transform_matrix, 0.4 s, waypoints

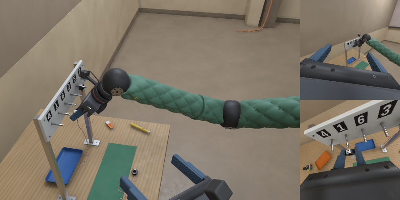R 1039 -190 432, 71 15 -69, 7 -99 -13, 29. L 681 145 669, 80 -60 -7, -60 -76 -26, 110. Camera 617 432 1077, 19 -75 -63, -97 -25 0
right matrix: 0.699 0.073 0.711 1.039 -0.045 -0.988 0.147 -0.190 0.714 -0.135 -0.688 0.432; gripper: 0.029
left matrix: -0.102 -0.597 0.796 0.681 -0.248 -0.759 -0.602 0.145 0.963 -0.259 -0.071 0.669; gripper: 0.110

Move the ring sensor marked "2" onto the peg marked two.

right matrix: 0.701 0.073 0.710 1.030 -0.046 -0.988 0.148 -0.346 0.712 -0.137 -0.689 0.432; gripper: 0.023
left matrix: -0.102 -0.597 0.796 0.682 -0.249 -0.759 -0.601 0.144 0.963 -0.260 -0.071 0.669
